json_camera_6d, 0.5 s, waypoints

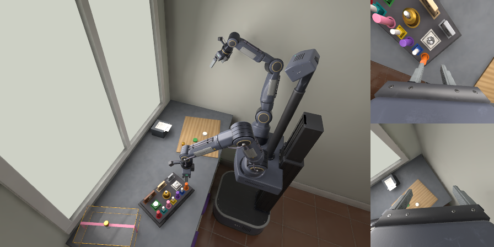R 226 -424 1383, -30 38 87, 77 -44 46, 105. L 6 318 1178, -1 72 69, 0 -69 72, 43. Base. Camera 1169, 0 -72 -70
{"right": {"position": [0.226, -0.424, 1.383], "rotation": [-0.559, -0.814, 0.160, 0.771, -0.439, 0.461], "gripper": 0.105}, "left": {"position": [0.006, 0.318, 1.178], "rotation": [-1.000, -0.005, -0.008, -0.003, -0.692, 0.722], "gripper": 0.043}, "base": [0.000, 0.000, 0.000]}

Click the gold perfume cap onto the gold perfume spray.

{"right": {"position": [0.225, -0.424, 1.384], "rotation": [-0.559, -0.813, 0.161, 0.771, -0.439, 0.461], "gripper": 0.105}, "left": {"position": [-0.001, 0.224, 1.259], "rotation": [-1.000, -0.024, 0.015, 0.027, -0.690, 0.723], "gripper": 0.043}, "base": [0.000, 0.000, 0.000]}
